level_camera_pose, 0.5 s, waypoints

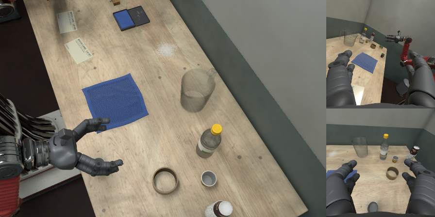R -118 668 220, 86 43 28, 35 -9 -93, 109, tips 18 -63 147, 18 63 147, -18 63 147, -18 -63 147. L -351 631 749, 52 11 -85, -74 -43 -51, 126, tips 18 74 147, 18 -74 147, -18 -74 147, -18 74 147. Camera 924, 3 90 44, 100 -4 0
R471667305586543528535491407109t500500500i500500500m500500500r500500500 L412658437552511415426457449126t500500500i500500500m500500500r500500500

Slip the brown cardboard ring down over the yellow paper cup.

R502705294568573492488500401109i500501500m500501500r500499500 L412658437552510415426457449126
